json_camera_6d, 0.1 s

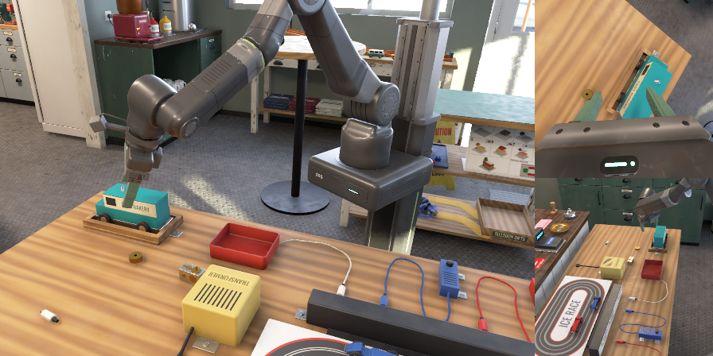R -300 24 895, -39 77 51, -26 -62 74, 75. Base. Camera 547, 2 -90 -43
{"arm": {"position": [-0.300, 0.024, 0.895], "rotation": [-0.883, -0.159, -0.442, -0.258, -0.622, 0.739], "gripper": 0.075}, "base": [0.000, 0.000, 0.000]}

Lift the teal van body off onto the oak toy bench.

{"arm": {"position": [-0.309, 0.008, 0.924], "rotation": [-0.880, -0.421, -0.218, 0.064, -0.560, 0.826], "gripper": 0.075}, "base": [0.000, 0.000, 0.000]}
